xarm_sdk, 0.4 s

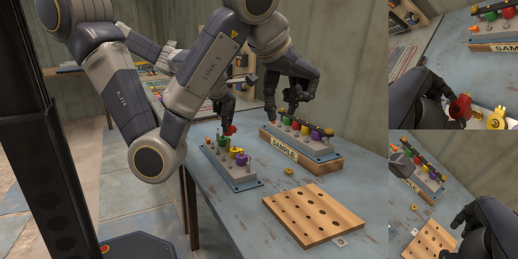R 442 -355 251, 0 0 -100, 99 17 0, 23, tips 15 21 124, 15 73 125, 7 44 74, -10 40 66, -21 39 59. L 438 -111 127, 0 0 -100, -67 -74 0, 15, tips 15 -26 124, 15 -66 125, 7 -45 63, -10 -42 56, -22 -42 51. Base. Camera 130 -728 425, 28 87 -41, 94 -33 -5
right.set_servo_cartesian([441.6, -354.6, 251.2, -179.9, -0.2, 99.8])
right.set_gripper_position(199)
right.move_thumb(15.4, 21.0, 124.1)
right.move_index(15.2, 73.5, 125.3)
right.move_middle(6.6, 43.6, 73.7)
right.move_ring(-10.1, 39.9, 65.9)
right.move_little(-21.3, 38.7, 59.3)
left.set_servo_cartesian([437.6, -111.3, 126.7, 179.8, 0.1, -42.3])
left.set_gripper_position(133)
left.move_thumb(15.1, -25.7, 124.1)
left.move_index(15.5, -66.3, 125.1)
left.move_middle(6.7, -45.1, 62.5)
left.move_ring(-10.0, -42.0, 56.2)
left.move_little(-22.0, -42.0, 50.9)
base.move(0.0, 0.0, 0.0)

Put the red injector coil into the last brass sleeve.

right.set_servo_cartesian([441.5, -354.4, 251.3, -180.0, -0.2, 99.8])
right.move_thumb(15.2, 21.1, 124.1)
right.move_index(15.2, 73.4, 125.3)
right.move_middle(6.6, 43.5, 73.0)
right.move_ring(-10.1, 39.8, 65.8)
right.move_little(-21.1, 38.8, 59.4)
left.set_servo_cartesian([439.8, -111.5, 118.5, 179.8, 0.2, -40.1])
left.set_gripper_position(1)
left.move_thumb(17.0, -43.0, 119.2)
left.move_index(17.7, -50.3, 120.3)
left.move_middle(6.7, -45.1, 62.4)
left.move_ring(-10.5, -41.5, 56.9)
left.move_little(-21.6, -42.1, 50.8)
base.move(0.0, -0.1, 0.0)
